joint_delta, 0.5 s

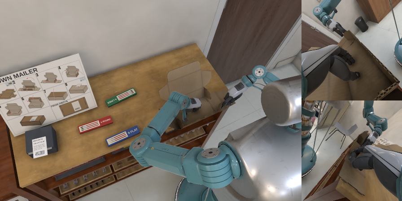R joints 20 34 -24 95 83 -78 -73, 386 -162 811, -1 21 -98, -5 98 21, 0, tips 33 78 95, 30 108 122, 5 40 64. L joints 48 33 -68 100 66 -55 -34, 414 50 817, 9 0 -100, -6 100 0, 35, tips 15 -20 124, 21 -68 125, 5 -72 125. Torso joints 326. Base. Camera -40 516 1964, 45 -23 -87, -40 -91 3

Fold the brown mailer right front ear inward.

R534437446500442517555500t500500500i498502500m500500501 L492498494482498509487498t501497500i500498501m500501500
